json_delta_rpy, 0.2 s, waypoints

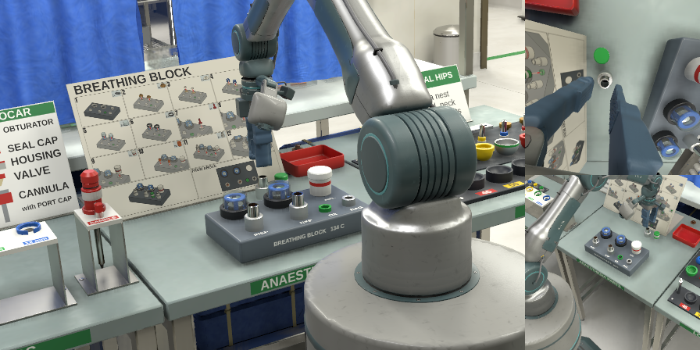R 681 -11 87, -5 1 -100, -100 7 5, 31. Base. Camera -941 559 673, 89 -31 -34, -35 -93 -6

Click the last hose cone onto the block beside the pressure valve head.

{"arm": {"position": {"x": 2.0, "y": -0.7, "z": -18.2}, "rotation": {"roll": -0.3, "pitch": -0.6, "yaw": 0.5}}}
